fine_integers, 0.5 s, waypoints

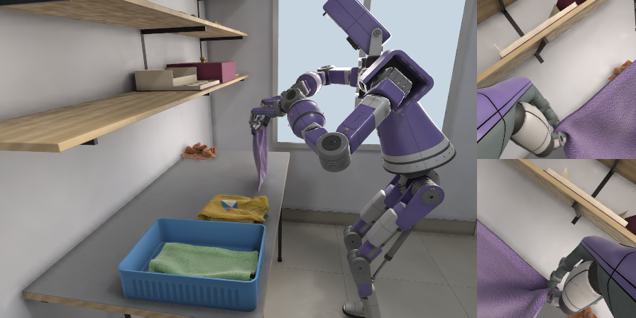R 528 -143 278, 42 11 -90, 87 24 44, 0, tips 15 41 123, 23 55 126, 7 45 62, -10 43 56. L 528 85 278, 42 -12 -90, -86 25 -44, 0, tips 15 -40 123, 17 -55 124, 6 -45 63, -10 -43 56. Base. Camera 320 1302 569, 21 -92 -32, -98 -21 -3
52834,-14326,27754,17094,22408,5163,0,1546,4087,12313,2274,5496,12556,656,4533,6248,-1020,4286,5573,52798,8475,27831,-16922,22631,-5178,0,1517,-4016,12282,1748,-5511,12418,644,-4490,6303,-1009,-4306,5603,0,0,0

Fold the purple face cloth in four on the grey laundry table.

52830,-14326,27759,17093,22411,5161,0,1713,5647,11621,1995,3756,11704,651,4461,6267,-1017,4249,5612,52796,8479,27839,-16922,22629,-5182,34,1709,-5409,11761,1943,-3923,11716,643,-4491,6293,-1007,-4310,5596,0,0,0
